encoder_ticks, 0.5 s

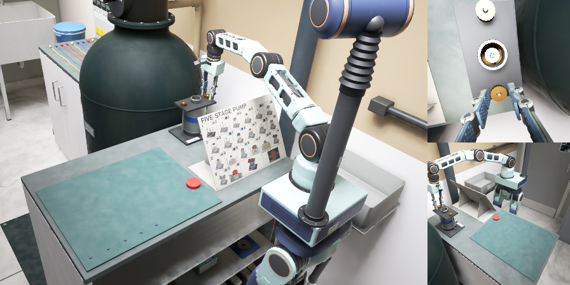R joints 15 66 10 31 -10 76 -106, 744 -148 197, 12 -2 -99, 99 13 12, 37. Torso joints 447. Base. Camera -464 911 974, 61 -57 -55, -64 -76 8
2214,2803,2166,2404,1937,2909,839,37,447,0,0,2048

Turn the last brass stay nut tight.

2233,2800,2231,2417,1876,2903,334,37,447,0,0,2048
